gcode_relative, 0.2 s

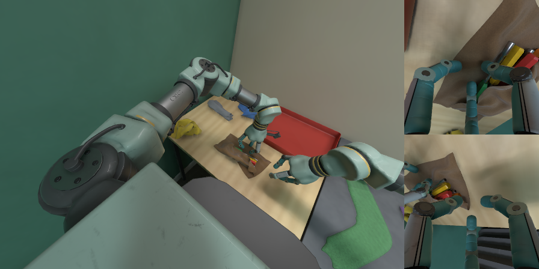R 448 -38 80, 3 40 -92, -85 -47 -23, 33, tips 0 -25 147, 21 13 147, -22 12 147. L 529 115 21, -8 1 -100, -55 -83 4, 36, tips 0 26 147, 23 -13 147, -22 -13 146. Base. Camera 86 49 592, 49 41 -77, 64 -77 0

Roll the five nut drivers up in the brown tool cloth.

T1 G91 G1 X0.0 Y0.0 Z0.0 A0.0 B0.0 C0.0 S33.6
T2 G91 G1 X-0.5 Y-0.3 Z-3.3 A0.0 B0.0 C0.0 S36.0
